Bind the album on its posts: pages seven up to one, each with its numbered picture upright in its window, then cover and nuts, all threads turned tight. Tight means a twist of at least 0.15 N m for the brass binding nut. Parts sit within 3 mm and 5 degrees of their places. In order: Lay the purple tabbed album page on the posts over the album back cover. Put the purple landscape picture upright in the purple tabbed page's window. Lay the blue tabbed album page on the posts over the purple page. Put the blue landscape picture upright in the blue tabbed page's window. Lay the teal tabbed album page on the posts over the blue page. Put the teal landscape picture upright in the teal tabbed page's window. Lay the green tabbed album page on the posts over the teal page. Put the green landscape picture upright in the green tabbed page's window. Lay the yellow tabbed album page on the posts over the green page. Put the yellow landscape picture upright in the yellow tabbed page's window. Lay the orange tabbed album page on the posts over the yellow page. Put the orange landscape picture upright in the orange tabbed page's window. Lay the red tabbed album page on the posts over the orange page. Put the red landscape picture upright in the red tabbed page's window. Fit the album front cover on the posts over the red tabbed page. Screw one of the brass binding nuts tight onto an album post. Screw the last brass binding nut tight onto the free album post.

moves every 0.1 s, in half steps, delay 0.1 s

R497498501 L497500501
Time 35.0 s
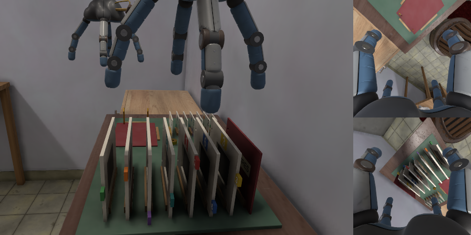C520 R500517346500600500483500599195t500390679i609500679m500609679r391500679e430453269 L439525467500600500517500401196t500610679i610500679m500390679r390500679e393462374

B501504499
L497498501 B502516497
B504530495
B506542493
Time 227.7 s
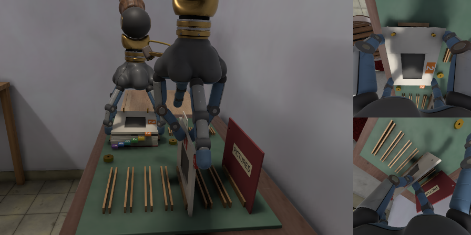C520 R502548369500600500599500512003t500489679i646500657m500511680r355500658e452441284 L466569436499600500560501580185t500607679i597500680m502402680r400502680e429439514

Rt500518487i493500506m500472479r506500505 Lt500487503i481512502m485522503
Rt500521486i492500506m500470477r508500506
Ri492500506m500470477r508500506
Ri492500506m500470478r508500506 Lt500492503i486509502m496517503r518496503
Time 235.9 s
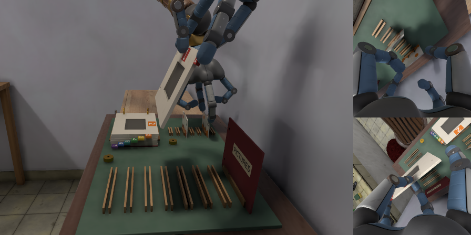C520 R501507368458591495590543511000t500490678i616500677m500509678r384500676e456430298 L522564446519598503487500599096t500560679i534500632m500445675r466500632e436446503

L496516500
L496510500m500499501
hold
Lm500499501
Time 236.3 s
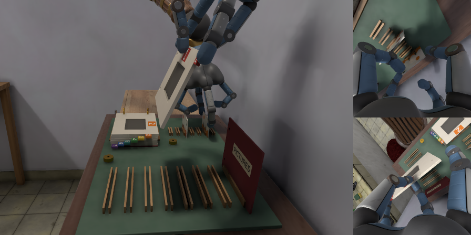C520 R501507368458591495590543511000t500490678i616500677m500509678r384500676e456430298 L522567446519598503487500599098t500560679i534500632m500443676r466500632e436448502

Lm500498501
hold
Lt500495500m500502501
hold
Lt500495500
Lt500496500m500502501
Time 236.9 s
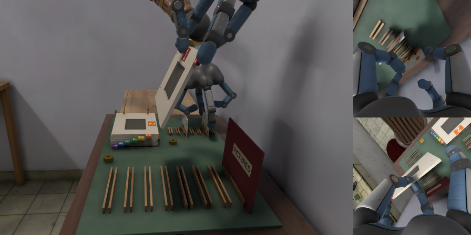C520 R501507368458590495590543511000t500490678i616500677m500509678r384500676e456430298 L522567446519598503487500599092t500555679i534500632m500444677r466500632e436448502

Lm500502501
Lm500502501
Lm500502501
Lm500502501
Lm500502501
Lm499503501
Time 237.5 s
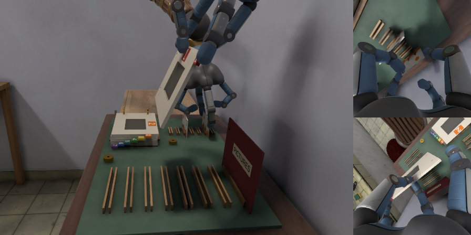C520 R501507368458590495590543511000t500490678i616500677m500509678r384500676e456430298 L522567446519598503487500599087t500553679i534500632m500446679r466500632e436448502

hold
Lm499504500
Rt500521486m500471479 Lt500499500
hold
L498492502t500498500
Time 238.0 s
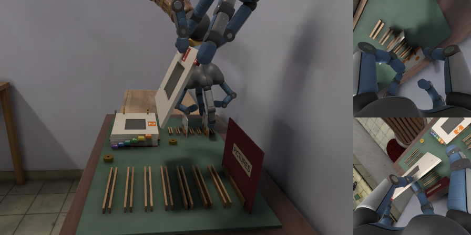C520 R501507368458591495590543511000t500490678i616500677m500509678r384500676e456430298 L522567446519598503487500599086t500553679i534500632m499448680r466500632e436448502

L498482502t500497500e503494494
L496458500e502478498
L494438497e498470504
L484428498500500502500e495462508
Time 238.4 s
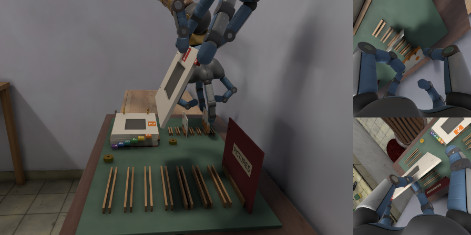C520 R501507368458590495590543511000t500490678i616500677m500509678r384500676e456429298 L522559446519598503487500599085t500552679i534500632m499448680r466500632e435442504

L468432497499500506500e493460509
L442450494499500510500e490472515
L420474492499500514500e486484523
L405490490498500518500e486490523
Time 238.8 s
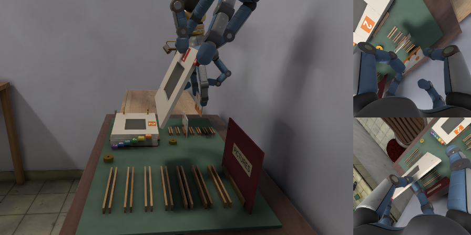C520 R501507368458590495590543511000t500490678i616500677m500509678r384500676e456429298 L510548445513599502487500599085t500552679i534500632m499448680r466500632e432433509

L399498490498500520500e488494519
L397502483498500522500e493500511
L398504477497500526500e495510510
L398508471497500530500e502524502
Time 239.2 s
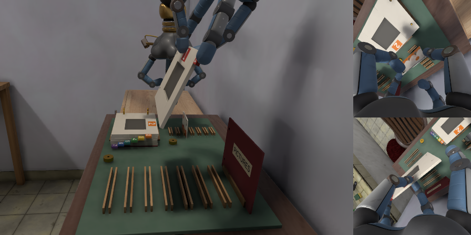C520 R501507368458590495590543511000t500490678i616500677m500509678r384500676e456430298 L488548441498600500487500599085t500552679i534500632m499448680r466500632e429431513

L403512468497500532500e509532493
L417516469497500530500e511536489
L434518475498500524500e511534487
L457520484498500516500e509530489
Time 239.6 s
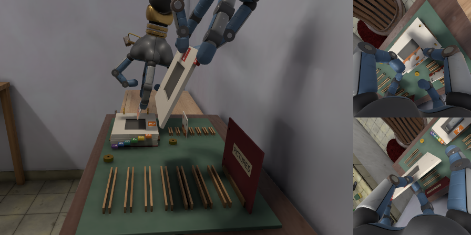C520 R501507368458590495590543511000t500490678i616500677m500509678r384500676e456429298 L470551434478598498487500599085t500552679i534500632m499448680r466500632e430436512

L479518492499500508500e507524491
L492512497e505518494
L496504500500500502500e505514494
L498500502e502506496
